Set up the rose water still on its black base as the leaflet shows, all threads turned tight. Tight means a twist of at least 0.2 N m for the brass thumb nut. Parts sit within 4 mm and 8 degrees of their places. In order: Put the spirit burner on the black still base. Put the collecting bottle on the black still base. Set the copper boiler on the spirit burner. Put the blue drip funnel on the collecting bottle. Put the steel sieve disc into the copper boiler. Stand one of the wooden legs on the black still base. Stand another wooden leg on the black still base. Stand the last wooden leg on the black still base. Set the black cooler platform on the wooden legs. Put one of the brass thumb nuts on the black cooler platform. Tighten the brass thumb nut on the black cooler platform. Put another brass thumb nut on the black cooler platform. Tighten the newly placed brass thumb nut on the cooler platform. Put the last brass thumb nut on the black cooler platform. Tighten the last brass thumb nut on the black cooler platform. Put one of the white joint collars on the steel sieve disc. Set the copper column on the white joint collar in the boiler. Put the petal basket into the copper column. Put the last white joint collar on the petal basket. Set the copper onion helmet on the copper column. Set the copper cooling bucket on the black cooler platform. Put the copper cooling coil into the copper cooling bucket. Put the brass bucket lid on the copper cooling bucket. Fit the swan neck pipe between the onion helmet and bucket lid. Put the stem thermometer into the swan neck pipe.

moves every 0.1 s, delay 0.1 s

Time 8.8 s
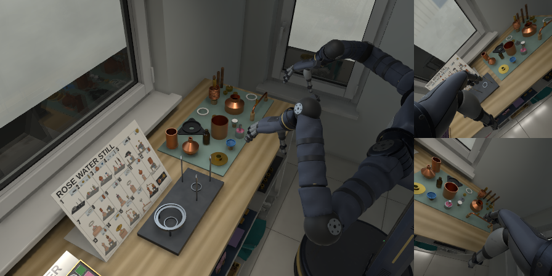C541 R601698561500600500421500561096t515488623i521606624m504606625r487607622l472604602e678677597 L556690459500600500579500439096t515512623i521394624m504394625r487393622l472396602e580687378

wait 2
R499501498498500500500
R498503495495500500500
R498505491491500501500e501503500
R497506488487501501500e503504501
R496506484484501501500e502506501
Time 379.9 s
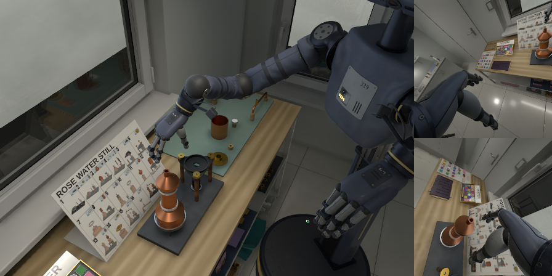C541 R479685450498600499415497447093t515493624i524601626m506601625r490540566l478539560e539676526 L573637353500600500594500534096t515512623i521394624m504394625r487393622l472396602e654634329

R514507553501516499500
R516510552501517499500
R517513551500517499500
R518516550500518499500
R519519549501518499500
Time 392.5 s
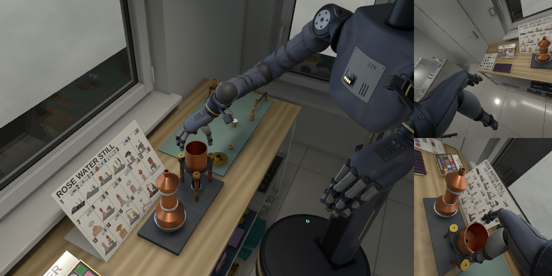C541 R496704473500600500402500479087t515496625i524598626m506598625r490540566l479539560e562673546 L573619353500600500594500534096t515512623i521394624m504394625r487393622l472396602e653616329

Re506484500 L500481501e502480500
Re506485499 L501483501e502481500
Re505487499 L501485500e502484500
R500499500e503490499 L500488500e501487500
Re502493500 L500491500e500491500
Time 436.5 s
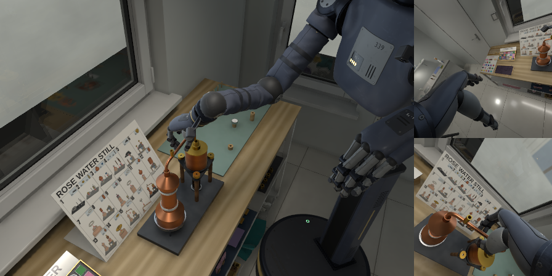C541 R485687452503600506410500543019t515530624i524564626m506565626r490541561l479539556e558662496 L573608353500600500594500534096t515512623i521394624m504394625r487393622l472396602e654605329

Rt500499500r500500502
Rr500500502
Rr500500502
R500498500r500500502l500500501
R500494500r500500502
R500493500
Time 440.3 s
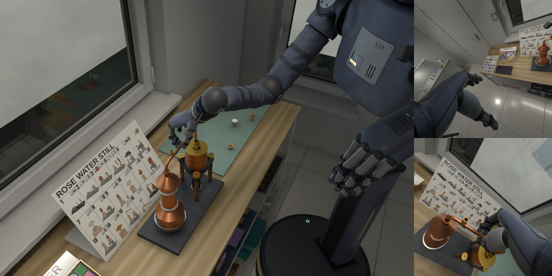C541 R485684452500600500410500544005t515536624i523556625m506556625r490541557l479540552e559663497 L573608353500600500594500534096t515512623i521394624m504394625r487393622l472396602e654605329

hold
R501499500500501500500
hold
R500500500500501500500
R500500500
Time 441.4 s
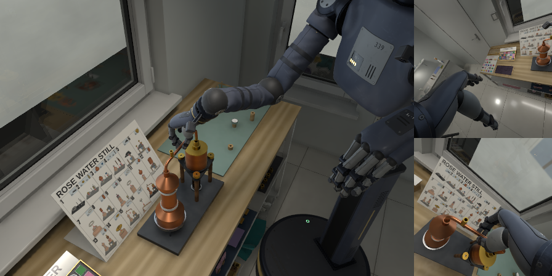C541 R485684451500600500411500546005t515536624i523556625m506556625r490542557l478541551e559663496 L573608353500600500594500534096t515512623i521394624m504394625r487393622l472396602e654605329

R501498501498500501500
hold
R500498501499501501500
hold
R501498500498500500500
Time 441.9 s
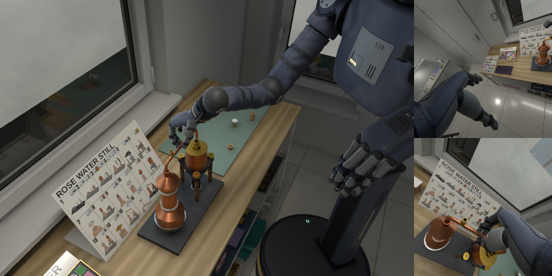C541 R485684451498600498412500547005t515536624i524556625m506556625r490542557l478541551e560663497 L573608353500600500594500534096t515512623i521394624m504394625r487393622l472396602e654605329

R501498500498500501500
R501498501499500501500
R501498501499500501500
hold
hold
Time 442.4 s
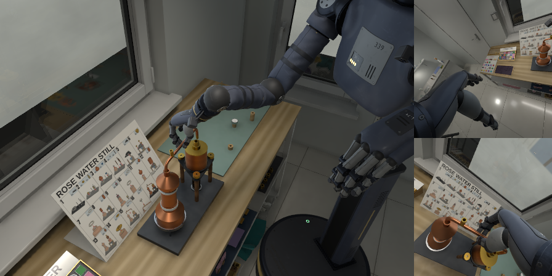C541 R485683451497600495412500547005t515536624i524556625m506556625r490542557l478541551e560664498 L573608353500600500594500534096t515512623i521394624m504394625r487393622l472396602e654605329

hold
R500500500
R499501500
R499501499
R500501499
R500502500500499500500
R500502500
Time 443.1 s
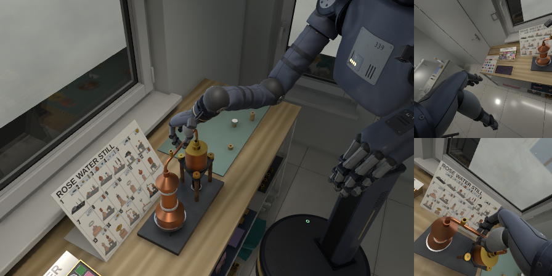C541 R485684451497600495412500547005t515536624i524556625m506556625r490542557l478541551e560664498 L573608353500600500594500534096t515512623i521394624m504394625r487393622l472396602e654605329

R500502500
R500502500
hold
hold
hold
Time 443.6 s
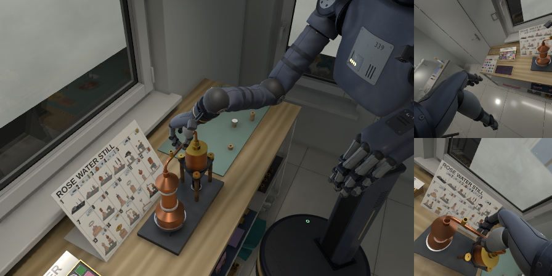C541 R485685451497600495411500546005t515536624i524556625m506556625r490542557l478541551e561664498 L573608353500600500594500534096t515512623i521394624m504394625r487393622l472396602e654605329

R501500501t502515495i498491497r500501499
R501501501
R501502501
R500502501
R500502501
R501503501
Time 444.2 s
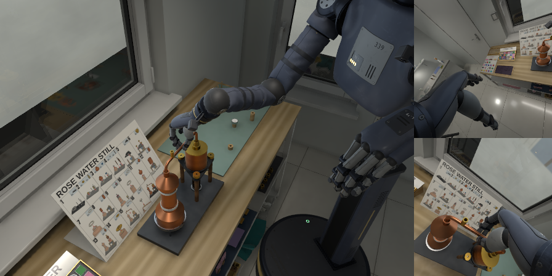C541 R485686452497600495411500546005t515536624i523556625m506556625r490543556l478541551e561665498 L573608353500600500594500534096t515512623i521394624m504394625r487393622l472396602e654605329

R501503502
R500502502
R500501501
hold
hold
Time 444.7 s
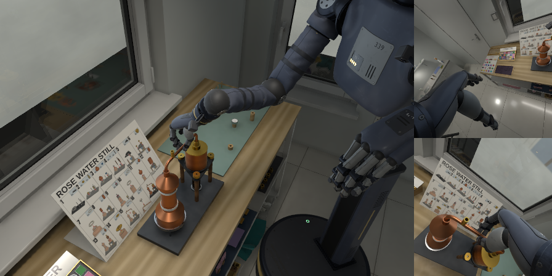C541 R485687452497600495411500546005t515536624i523556625m506556625r490543556l478541551e562665499 L573608353500600500594500534096t515512623i521394624m504394625r487393622l472396602e654605329

R500500500t501512496i499493497m500495498
Rt500504499i500498499m500498499
Rt500499500i500501500m500501500
Rt500498500i500502500m500502500
Rt500497500i500503500m500503500
Rt500496500i500504500m500504500
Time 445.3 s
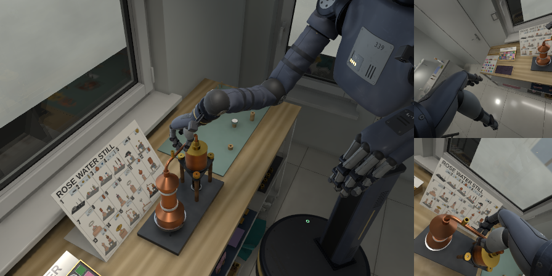C541 R485687452497600495411500546009t515534624i523557625m506558625r490543556l478541551e562665499 L573608353500600500594500534096t515512623i521394624m504394625r487393622l472396602e654605329

Rt500489500i500512500m500512500r500498504l500499502
Rt500485500i500517500m500517500r500499504l501498505
Rm500513500r500500505l500499504
Rr500499505
Rr500499505l500500502
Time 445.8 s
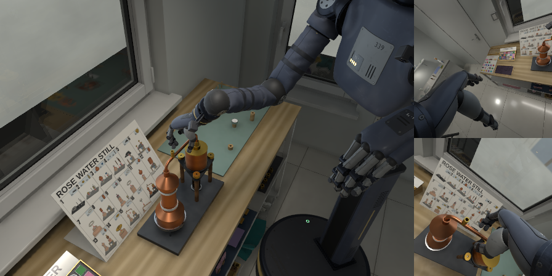C541 R485687452497600495411500546042t515518624i523576625m506576625r490542561l478540556e562665499 L573608353500600500594500534096t515512623i521394624m504394625r487393622l472396602e654605329

Rr500499503
Rr500500502l501500502
hold
R500499500l500500502
R501492501
R502485504e495497504
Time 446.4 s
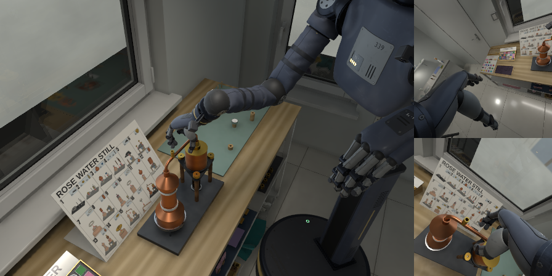C541 R485687452497600495411500546045t515517624i523577625m506576625r490541566l478540559e561665499 L573608353500600500594500534096t515512623i521394624m504394625r487393622l472396602e654605329

R504484516l501499501
R507487530
R511494542500499499500
R513500550
R514505551500499500500
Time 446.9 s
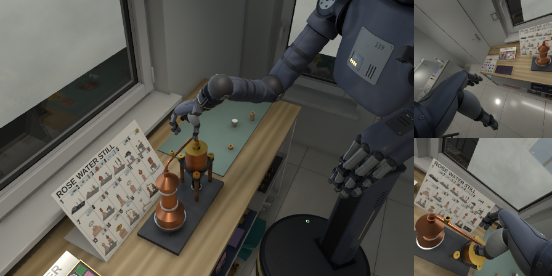C541 R489680467498600495411500545045t515517624i523577625m506576625r490540566l479539560e565669512 L573608352500600501594500534096t515512623i521394624m504394625r487393622l472396602e654605329

R514508550501499500500
R515512548501498499500
R516516547e525506544
R518519546501499500500
R518521545501498500500
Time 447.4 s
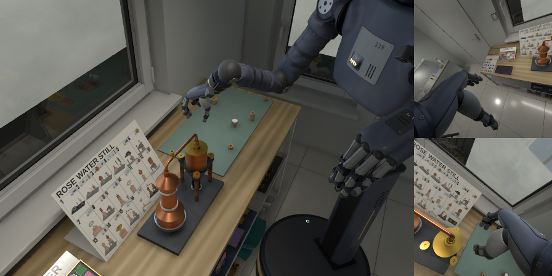C541 R498687494498600496410500543045t515517624i523577625m506576625r490540566l479539560e579673535 L573608352500600501594500534096t515512623i521394624m504394625r487393622l472396602e654605329

R519524543501498499500
R520526541501498499500
R521528539
R521530538501498500500
R521530537
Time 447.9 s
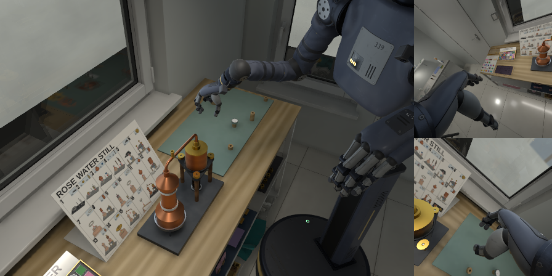C541 R509701517499600497408500540045t515517624i523577625m506576625r490540566l479539560e600670555 L573608353500600500594500534096t515512623i521394624m504394625r487393622l472396602e654605329

R521530538501498500500
R521530538e532482526
R520530538501498500500e529481523
R520530538
R521530538500498500500
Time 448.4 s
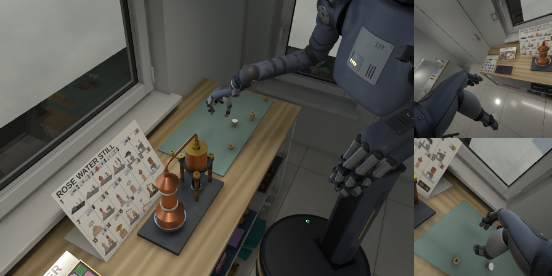C541 R520718538499600498407500536045t515517624i523577625m506576625r490540566l479539560e618661567 L573608353500600500594500534096t515512623i521394624m504394625r487393622l472396602e654605329

R521530538501498500500
R521530538501498500500
R521530538
R520529537501499500500
R519528535
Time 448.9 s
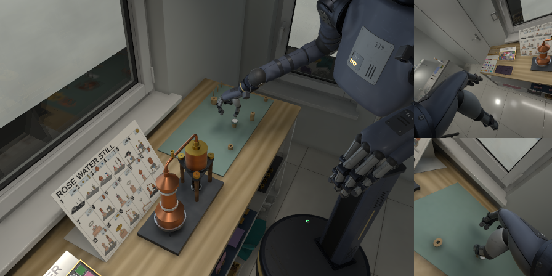C541 R532735559500600499405500533045t515517624i523577625m506576625r490540566l479539560e627654572 L573608353500600500594500534096t515512623i521394624m504394625r487393622l472396602e654605329

R517526532500499500500
R513521524
R508514516
R504507507
R502502502
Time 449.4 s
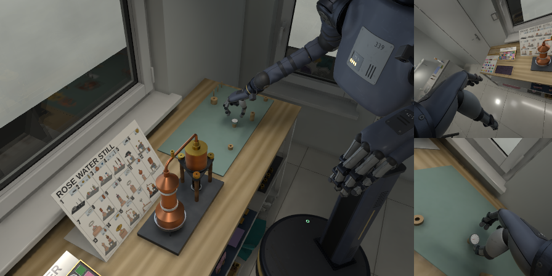C541 R539746572500600499405500531045t515517624i523577625m506576625r490540566l479539560e628652574 L573608353500600500594500534096t515512623i521394624m504394625r487393622l472396602e654605329

hold
R500499500
R500500500
R500506500
R499513500
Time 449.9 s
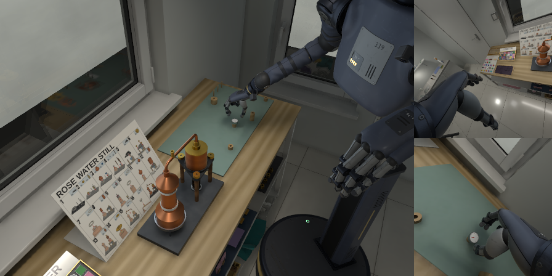C541 R540747572500600499405500532045t515517624i523577625m506576625r490540566l479539560e628653573 L573608353500600500594500534096t515512623i521394624m504394625r487393622l472396602e654605329

R499517500
R500518500
R500515500501499500500
R500511500
R500505500500500500500
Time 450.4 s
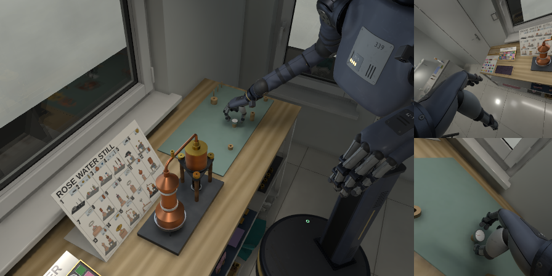C541 R539755572500600500405500531045t515517624i523577625m506576625r490540566l479539560e625658569 L573608353500600500594500534096t515512623i521394624m504394625r487393622l472396602e654605329

hold
hold
R500500500t500505500i500495500m500495500
hold
Rt500505500i500495500m500495500
Rt500504500i500495500m500495500
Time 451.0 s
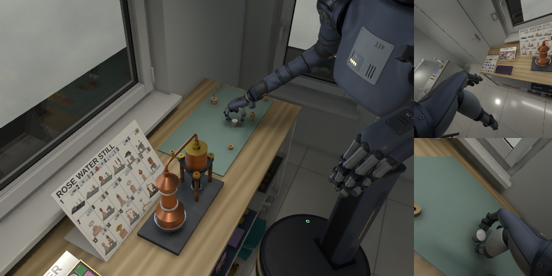C541 R539756572500600500405500531035t515521624i523572625m506571625r490540566l479539560e625658569 L573608353500600500594500534096t515512623i521394624m504394625r487393622l472396602e654605329

Rt500504500i500495500m500495500
Rt500504500i500495500m500495500
Rt500504500i500495500m500495500
Rt500501500i500499500m500499500
Rt501507499i500498499m500498499l500501499
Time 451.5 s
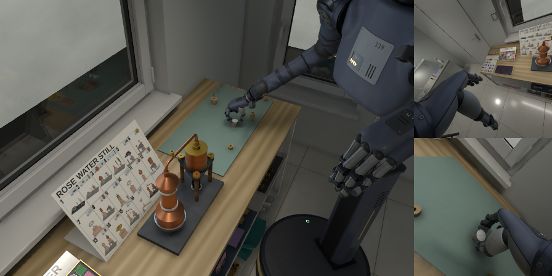C541 R539756572500600500405500531028t515524625i524567626m506566626r490540566l479539560e625658569 L573608353500600500594500534096t515512623i521394624m504394625r487393622l472396602e654605329

Rt501513497i499495499m500495498r500500497l500500497
Rt502517495i499492498m500493497l501500497
Rr500500497l501500497
R500495500t501516496i499490497m499491497r500500497l501501497
R500487500
R500477499r500500497l500500498e505486514
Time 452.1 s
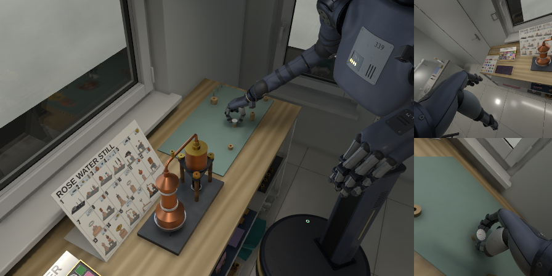C541 R539754572500600500405500531025t515526624i524566625m506565625r490540561l479540555e626656570 L573608353500600500594500534096t515512623i521394624m504394625r487393622l472396602e654605329

R499469495500499500500l500500498
R497464487500497500500m500493498r500501497l500500498
R493461476500495500500
R491462467500494500500r500501498l500501498
R490464462500493499500
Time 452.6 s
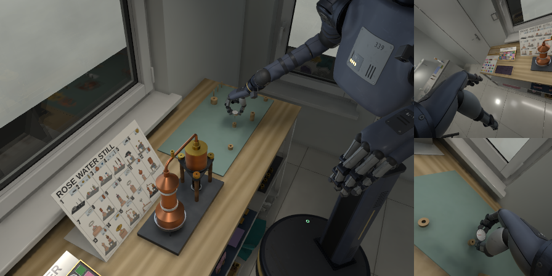C541 R537735565500600500403499526024t515526624i524566625m506564625r490541558l479540552e629648577 L573608353500600500594500534096t515512623i521394624m504394625r487393622l472396602e654605329

R490467460500492499500
R490469459499491500500r499501499l500501499
R489469459499490500500e481497508
R488470458500489500500e476498508
R488471457500489500500
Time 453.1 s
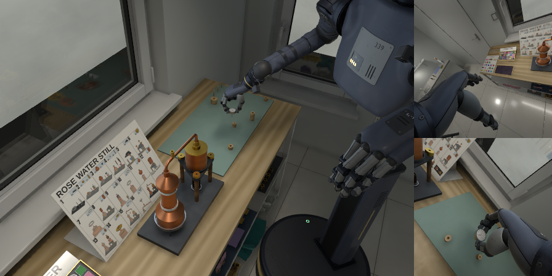C541 R531717542500600500400500509024t515526624i524566625m506564625r490542556l478542551e621647581 L573608353500600500594500534096t515512623i521394624m504394625r487393622l472396602e654605329

R488471457499489500500
R488472457499488499500
R487473457500487499500
R486473457500487500500
R485474457499486500500
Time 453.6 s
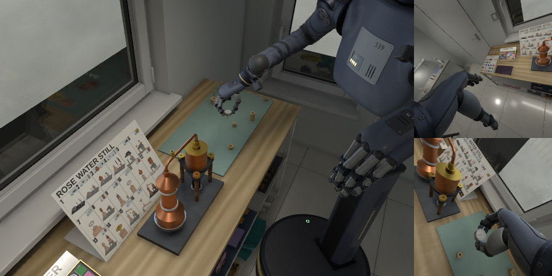C541 R524702518500600501401500486024t515526624i524566625m506564625r490542556l478542551e602650580 L573608353500600500594500534096t515512623i521394624m504394625r487393622l472396602e654605329

R485474456499486500500
R484475456500486500500
R483476456500486500500
R482477456499486500500
R480478456499487500500
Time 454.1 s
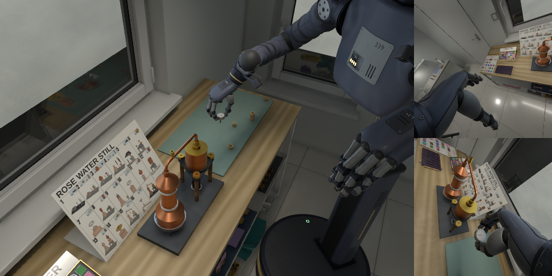C541 R515688494500600501408500461024t515526624i524566625m506564625r490542556l478542551e579656568 L573608353500600500594500534096t515512623i521394624m504394625r487393622l472396602e654605329

R478480457499487500500
R476480457499487500500
R474481457500487500500
R473482458500488500500
R471484459499488500500
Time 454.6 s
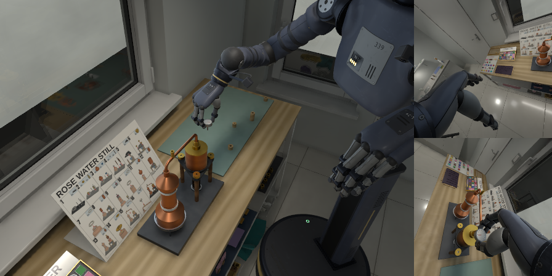C541 R502677470501600501421501439024t515526624i524566625m506564625r490542556l478542551e557657547 L573608353500600500594500534096t515512623i521394624m504394625r487393622l472396602e654605329

R469485460499489501500
R468485461499490501500
R469486462499491500500
R471488464499493500500
R475490470499495501500
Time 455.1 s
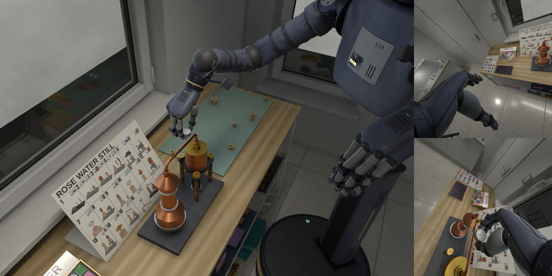C541 R485669448501600500435501424024t515526624i524566625m506564625r490542556l478542551e541649525 L573608353500600500594500534096t515512623i521394624m504394625r487393622l472396602e654605329

R483493479500496501500
R490496489t503517496r500501500
R496498497
hold
hold
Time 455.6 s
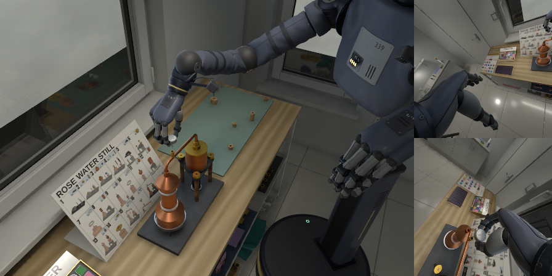C541 R478667440500600501438501421024t515526624i524566625m506564625r490543556l478542550e538645518 L573608353500600500594500534096t515512623i521394624m504394625r487393622l472396602e654605329

hold
R500502500
R500504500
R500505500
R500505500499500500500
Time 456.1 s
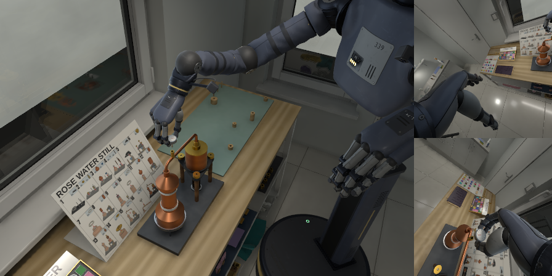C541 R478668440500600500438500421024t515526624i524566625m506564625r490543556l478542550e538646518 L573608353500600500594500534096t515512623i521394624m504394625r487393622l472396602e654605329

R500506500
R500506500
R500505500
R500505500
R501504500t501516496m501493497
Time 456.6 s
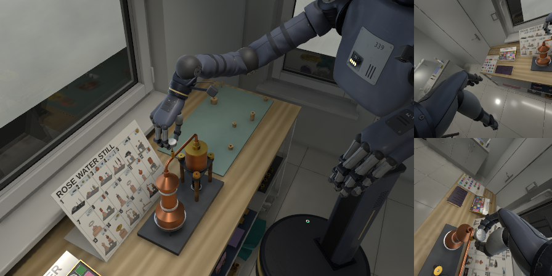C541 R478671440500600499438500421024t515526624i524566625m506564625r490543556l478542550e539647519 L573608353500600500594500534096t515512623i521394624m504394625r487393622l472396602e654605329

R501503500
R500503500
R500503501
R500504501
R500505500
